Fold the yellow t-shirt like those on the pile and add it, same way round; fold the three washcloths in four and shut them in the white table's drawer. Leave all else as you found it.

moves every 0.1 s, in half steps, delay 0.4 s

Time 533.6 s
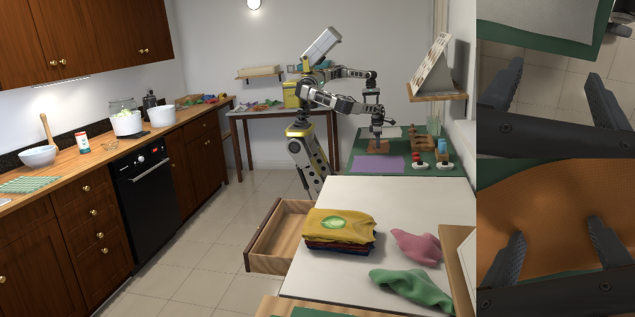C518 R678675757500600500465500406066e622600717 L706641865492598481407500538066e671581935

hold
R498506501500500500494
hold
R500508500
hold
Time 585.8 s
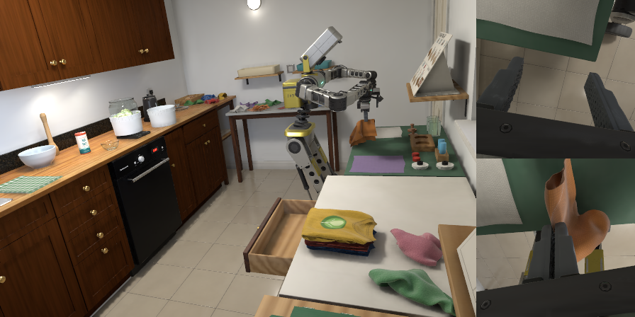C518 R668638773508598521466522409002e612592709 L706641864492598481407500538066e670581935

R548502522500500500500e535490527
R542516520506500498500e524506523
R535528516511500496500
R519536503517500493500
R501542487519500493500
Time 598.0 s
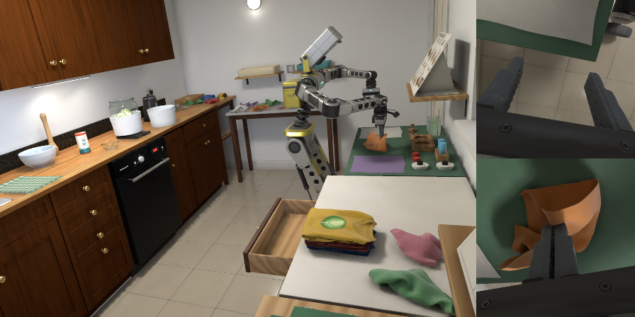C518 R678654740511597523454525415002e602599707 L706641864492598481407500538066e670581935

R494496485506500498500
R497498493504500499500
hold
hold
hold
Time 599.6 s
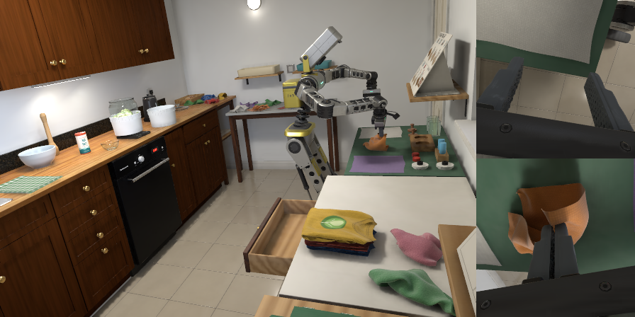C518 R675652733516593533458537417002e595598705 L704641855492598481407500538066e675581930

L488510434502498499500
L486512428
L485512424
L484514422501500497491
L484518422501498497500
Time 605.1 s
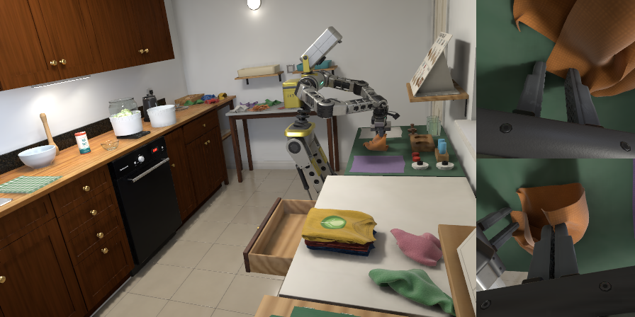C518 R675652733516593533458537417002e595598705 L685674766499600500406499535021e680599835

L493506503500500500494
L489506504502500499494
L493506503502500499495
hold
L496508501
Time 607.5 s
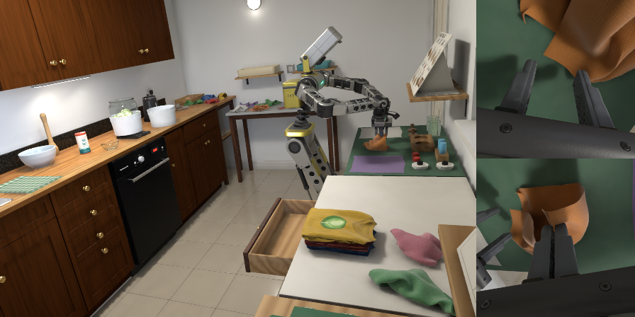C518 R675652733516593533458537417002e595598705 L686668766494600502407494535040e681597835

L500524496
L500514496
hold
hold
hold
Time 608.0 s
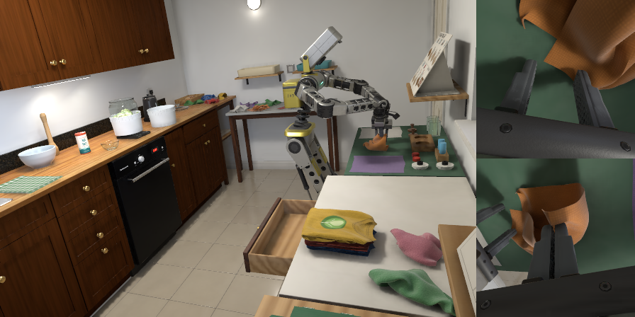C518 R675652733516593533458537417002e595598705 L686672766495600502406495535040e680599834

L500502500
L500504500
L500508500
L500508500
L500508500
hold
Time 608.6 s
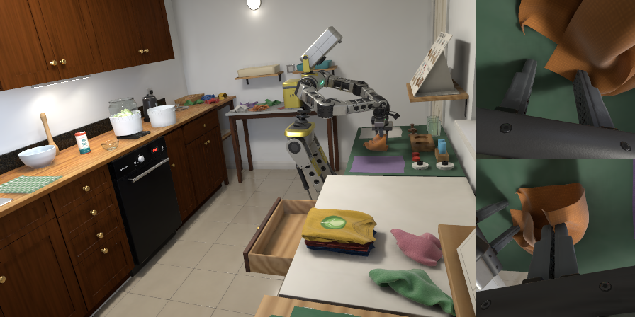C518 R675652733516593533458537417002e595598705 L686674765495600501406495535040e679600833

hold
hold
L498508501500500500495
L496510501
L494508502500500500496
L493508503
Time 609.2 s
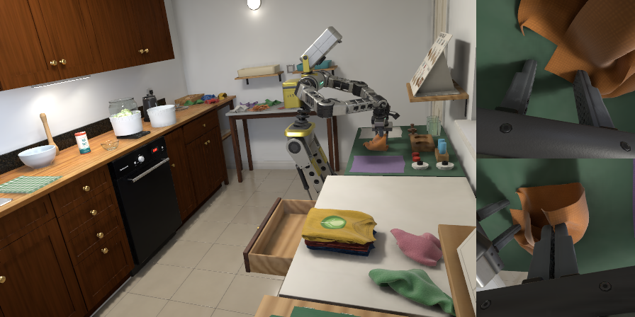C518 R675652733516593533458537417002e595598705 L686675765496600501406495535040e678601833

L494508502500500500496
L493508503
L493508503500500500495
L491508504
L493510503502500499496
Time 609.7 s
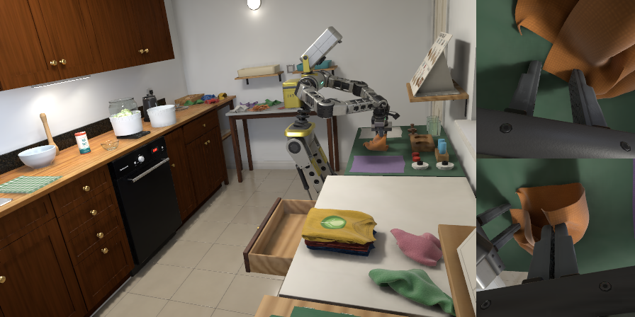C518 R675652733516593533458537417002e595598705 L685675765496600501406495535027e679601833

L493508503
L493508503500500500495
L491508506
L491508504500502500494
L491510504503500501494
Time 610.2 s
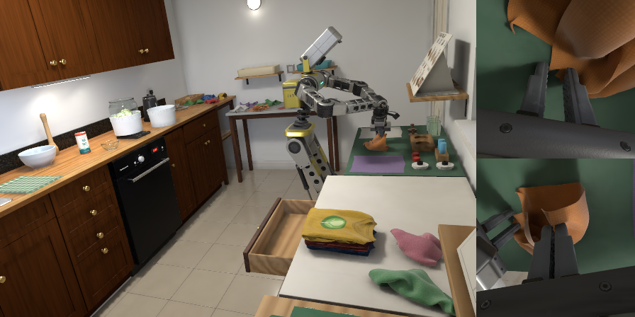C518 R675652733516593533458537417002e595598705 L684675766496600501406496535017e679601834

L493508503501500502495
hold
hold
hold
L496510501
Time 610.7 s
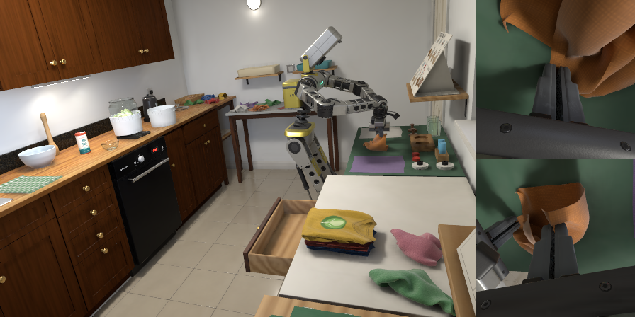C518 R675652733516593533458537417002e595598705 L683674766496600502406496535000e680601835

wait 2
L497498503
L497486503503500501500
L501472504502500499500
L502464506
L506468509499500496500
L506476509499500496500
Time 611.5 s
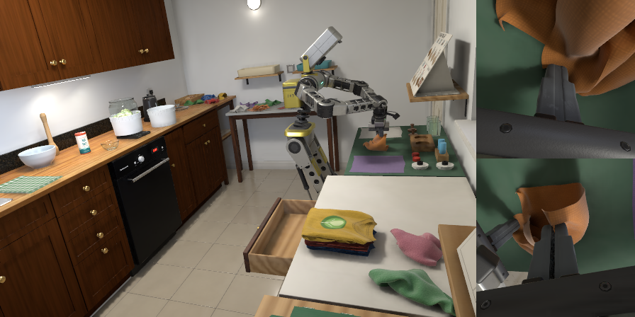C518 R675652733516593533458537417002e595598705 L682674767496600501406495535000e680601835

L504486505
hold
hold
L501500497499512498530
L501498493499524498540
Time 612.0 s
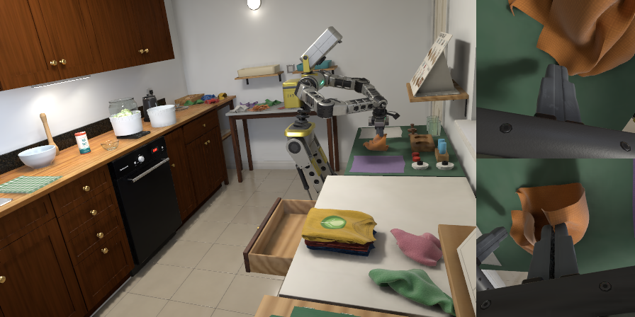C518 R675652733516593533458537417002e595598705 L683666768498600501406498535000e683597838

L503502490500528500540
L501508491500526500522
L499516492500522500500
L500520494500516500500
L499522496
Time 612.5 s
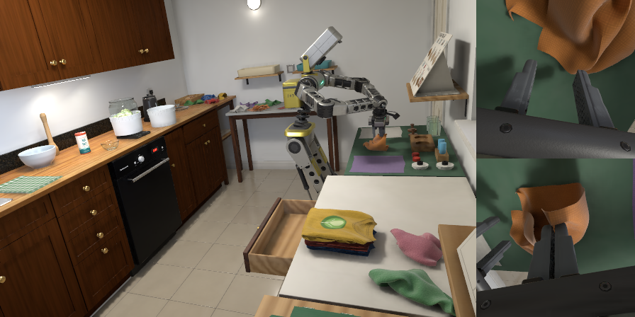C518 R675652733516593533458537417002e595598705 L684666768499600501411498546054e683596838

L499524498
L500522500
L500518500
hold
hold
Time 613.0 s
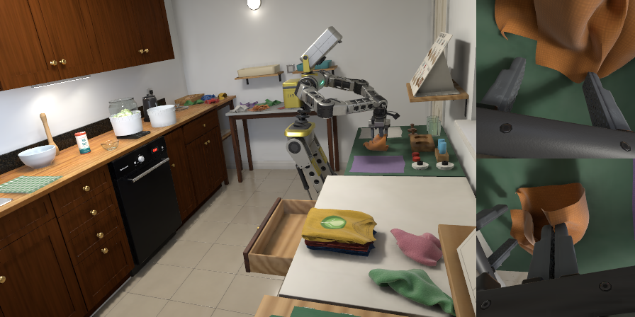C518 R675652733516593533458537417002e595598705 L683671766499600501419498558062e681598835

hold
hold
L500502500
L500504500
L500506500
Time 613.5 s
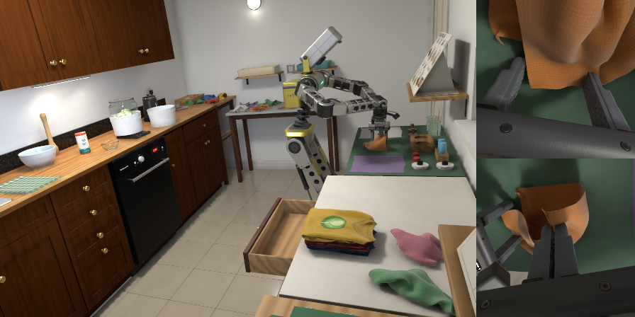C518 R675652733516593533458537417002e595598705 L683673766499600501419498558062e680600835

L500508500
L500508500
L500508500
hold
L500508500
hold
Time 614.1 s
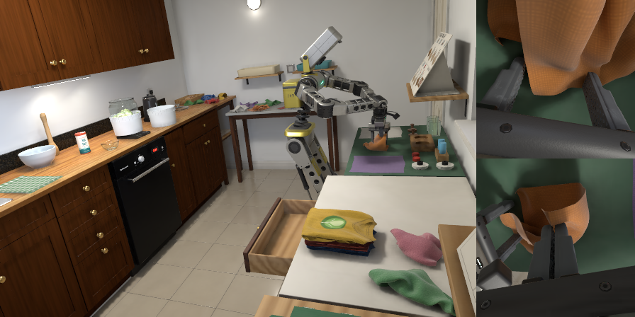C518 R675652733516593533458537417002e595598705 L683674766499600501419498558062e679601835

hold
L500508500499500498495
L504508499
L506508498499500498495
L507506495
L509506494499500498495
hold
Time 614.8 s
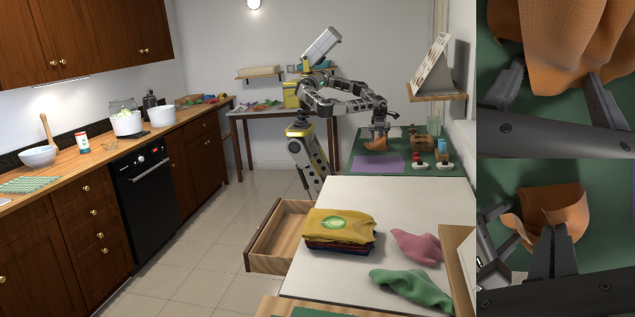C518 R675652733516593533458537417002e595598705 L683675766498600502419497558057e679601834

L507506497499500496495
L509506496
L511506496499500498494
L509506496
L507506497499498498495
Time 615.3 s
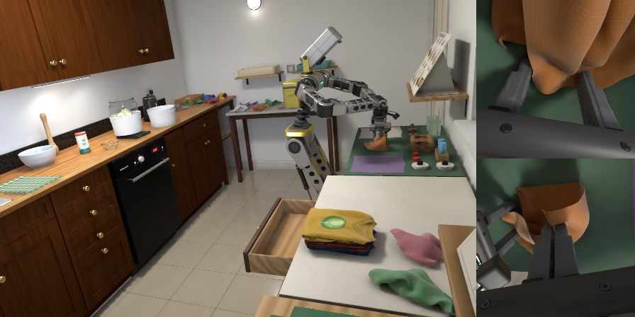C518 R675652733516593533458537417002e595598705 L684675765498600502419497559048e678601834

L509506496
L509506494499500498495
L509508494
L507506497499500498494
L507506497
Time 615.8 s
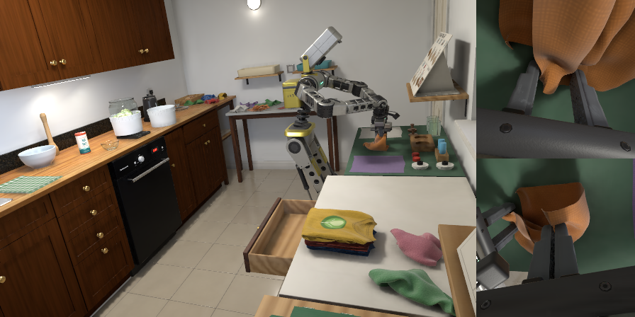C518 R675652733516593533458537417002e595598705 L685674764498600501419497558033e678601833

L509506496499500498495
L509506496
L507506497499498498495
L507506495
L509506494501500497493
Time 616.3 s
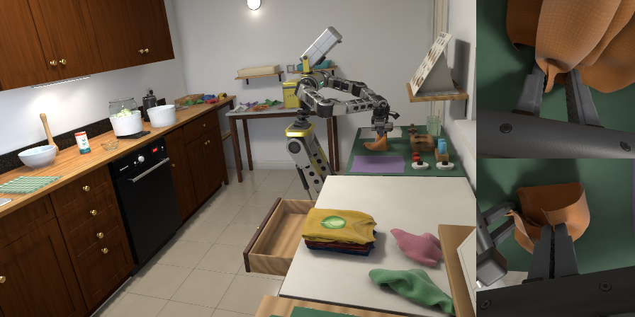C518 R675652733516593533458537417002e595598705 L687674763498600501419498559022e677601831

L510506494501500497493
L509508496
hold
hold
L504506499
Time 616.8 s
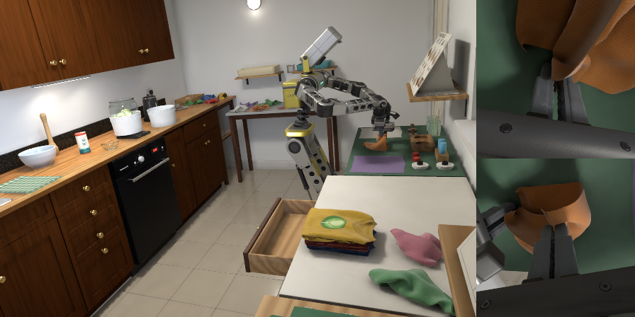C518 R675652733516593533458537417002e595598705 L688674762498600501419498558006e675601830

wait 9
L504504499
hold
L504502499499500498490
hold
L500500500
L500500500
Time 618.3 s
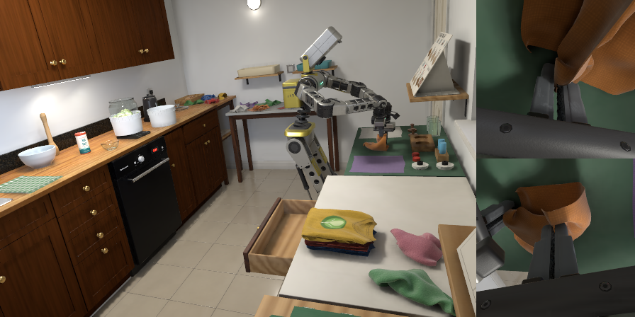C518 R675652733516593533458537417002e595598705 L689674762499600502419498558005e674601829

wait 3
L500500500
hold
hold
R500500500500502500500 L499496503498500501500
R500498500499504503500 L499494503
R498496501499506503500 L500492504498498501500
R498496501499508503500 L498490505
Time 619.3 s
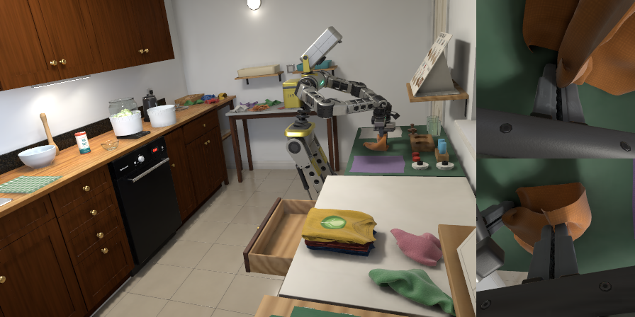C518 R675652733516593533458537417002e595598705 L689674762499600501419499558002e675601829

R498494501499508503500 L498488505498498501500
R498494501499506503500 L498488505
R498494501499508503500 L496488506498498501500
R498492501500510504500 L496486506
R498490501498510505500 L497482508498496501500
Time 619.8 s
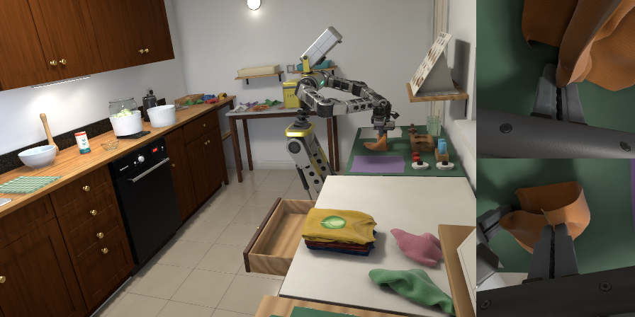C518 R675651733516593532453535419002e595597704 L689672762499600500418499558002e677600831

R496488501498510505500 L497478508
R496488501498512505500 L497476510498498501500
R496486500498514505500 L495474509498496501500
R496482500499520507500 L496470510496494501500
R494478500499526507500 L494466513497496503500
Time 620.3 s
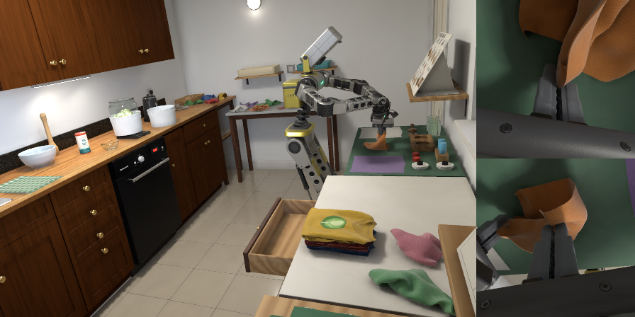C518 R674649733515594529446533423002e595596704 L688669764498600498417500556002e681599835

R494476502497528510500 L495462515495496504500
R494472500497530510500 L496458517495494504500
R492468501500532511500 L494452517494492502500e521472530
R490466502500532511500 L494448517496492501500
R492464501497532510500 L494446517497494503500
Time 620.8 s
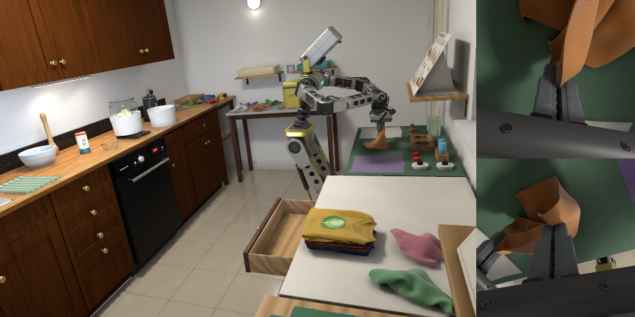C518 R673644733514596525432528432002e595594704 L687661767497600496415500553002e685595841

R492462501497532510500 L495446519495494504500
R492462501498534512500 L497446519495494504500
R490464502498534512500 L496448517495494504500
R490468502499532509500 L496452517496494501500
R492470501501530508500 L496454517498494501500
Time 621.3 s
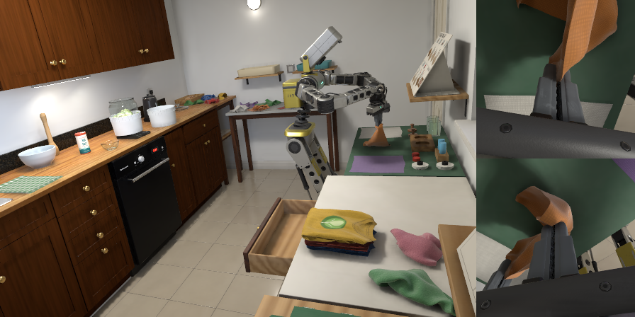C518 R671636733511597520413519455002e595591703 L685647772495599491412500547002e690589849

R491470499503528507500 L495456515
R491472499502528506500 L497458514500496500500
R493474499500528506500e497482497 L497460514500496500500e506474515
R492474497500526506500 L497462514501496502500
R492476497500524506500 L500466515501496502500
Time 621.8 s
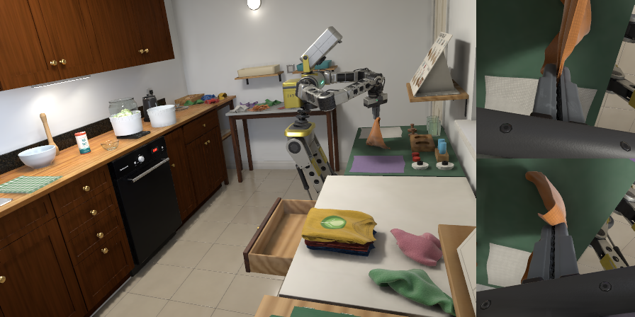C518 R668626734508598516402511484002e597588703 L684633776494599486409500542002e693584856

R492480497500522504500 L501470513500496500500
R492482497500520504500 L501472513500496500500
R491484495500518504500 L501474513500496500500
R493484492500516504500 L503476514
R493486492498516505500 L503478514500498500500
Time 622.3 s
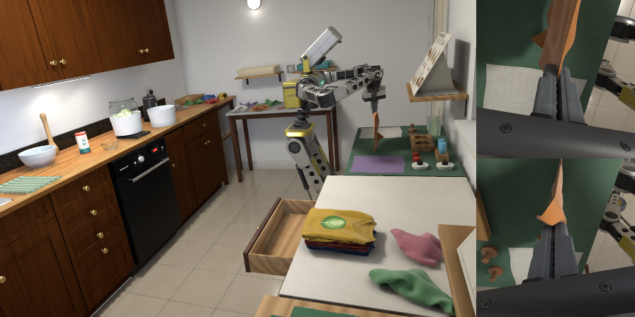C518 R667619735507598517401506509002e597584703 L683622779493599485408499539002e694578859

R493488492498514505500 L503480512
R492490490498512505500 L503482514502496499500
R493490488497512503500 L505484513
R493492488497512503500 L505486513
R495496487495508504500 L507490512
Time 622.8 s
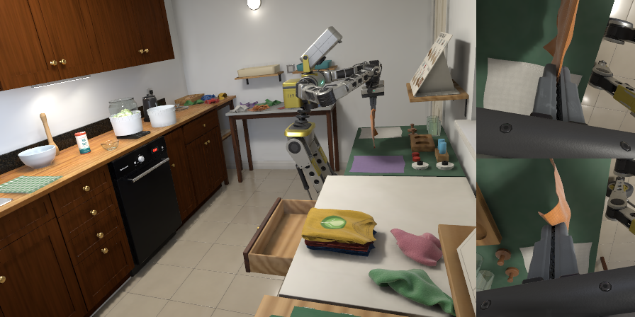C518 R665614736507598518403503525002e597582703 L682615781493598483407500537002e695575861

L508496510502498499500
hold
R496504491
hold
hold
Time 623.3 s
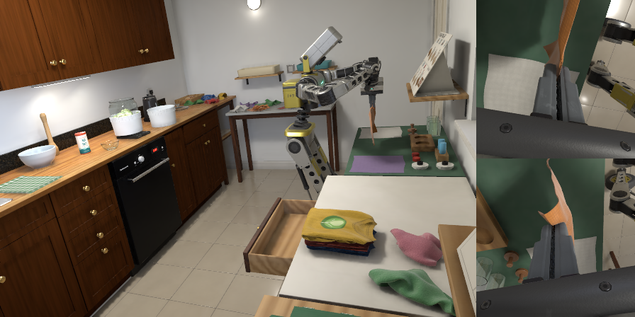C518 R664611736507598518406501534002e597581703 L682611782493598483407500536002e695573862

hold
hold
hold
hold
hold
